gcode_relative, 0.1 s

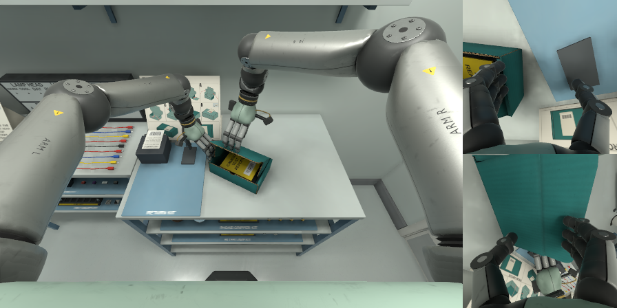R 581 -23 1060, -23 18 -96, -84 45 29, 74, tips 0 -47 145, 23 45 147, 0 44 147, -23 45 147. L 640 135 929, -11 -19 -98, 48 85 -22, 108, tips 0 64 145, 23 -62 147, 0 -62 147, -23 -62 147. Base. Head 0 52. Camera 129 1 1560, 61 0 -79, 0 -100 0

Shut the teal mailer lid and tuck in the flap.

T1 G91 G1 X-8.2 Y5.7 Z-11.7 A-0.5 B-1.7 C-0.4 S74.2
T2 G91 G1 X0.1 Y-0.3 Z0.0 A0.0 B0.0 C0.0 S93.1
